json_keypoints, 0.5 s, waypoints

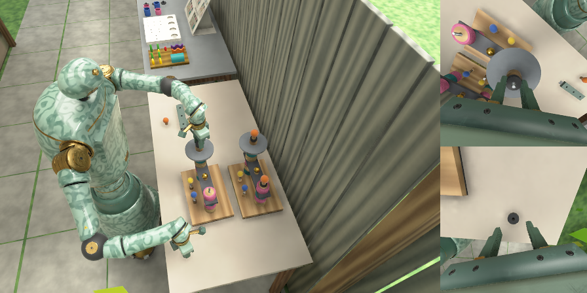R 470 -431 75, 0 0 -100, 53 -85 0, 52. L 521 -45 301, 0 0 -100, -57 82 1, 29. Base. Camera 625 -856 1309, -1 62 -79, 100 2 0
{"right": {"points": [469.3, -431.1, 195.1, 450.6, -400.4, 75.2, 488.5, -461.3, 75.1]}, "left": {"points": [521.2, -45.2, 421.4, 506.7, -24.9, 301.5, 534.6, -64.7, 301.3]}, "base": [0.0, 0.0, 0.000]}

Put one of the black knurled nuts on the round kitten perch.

{"right": {"points": [469.7, -431.2, 195.2, 450.9, -400.4, 75.3, 488.8, -461.2, 75.2]}, "left": {"points": [519.9, -45.7, 418.9, 528.2, -27.8, 299.0, 512.0, -62.2, 298.8]}, "base": [0.0, -0.1, 0.000]}
